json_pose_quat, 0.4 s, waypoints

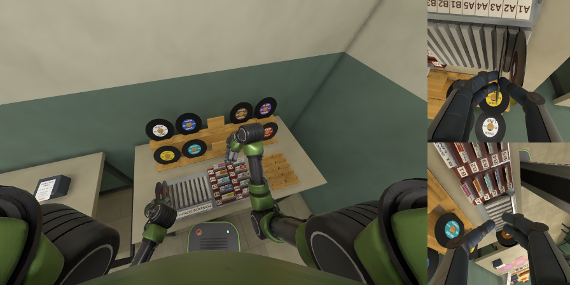R 441 -79 324, -25 28 -93, -97 -8 24, 12, tips 0 -15 145, 12 14 147, -12 14 147. L 275 260 177, 51 2 -86, -20 98 -9, 0, tips 0 7 145, 12 -7 146, -12 -7 146. Base. Camera 102 -1 975, 56 -1 -83, -2 -100 0
{"right": {"position": [0.441, -0.079, 0.324], "rotation": [0.013, -0.710, 0.678, 0.191], "gripper": 0.012, "thumb": [0.000, -0.015, 0.145], "index": [0.012, 0.014, 0.147], "middle": [-0.012, 0.014, 0.147]}, "left": {"position": [0.275, 0.260, 0.177], "rotation": [0.262, -0.108, 0.959, -0.017], "gripper": 0.000, "thumb": [0.000, 0.007, 0.145], "index": [0.012, -0.007, 0.146], "middle": [-0.012, -0.007, 0.146]}, "base": [0.000, 0.000, 0.000]}

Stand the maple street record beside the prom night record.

{"right": {"position": [0.440, -0.079, 0.324], "rotation": [0.014, -0.709, 0.679, 0.191], "gripper": 0.010, "thumb": [0.000, -0.014, 0.145], "index": [0.012, 0.013, 0.147]}, "left": {"position": [0.276, 0.258, 0.178], "gripper": 0.002, "thumb": [0.000, 0.009, 0.145], "index": [0.012, -0.010, 0.146], "middle": [-0.012, -0.010, 0.147]}}
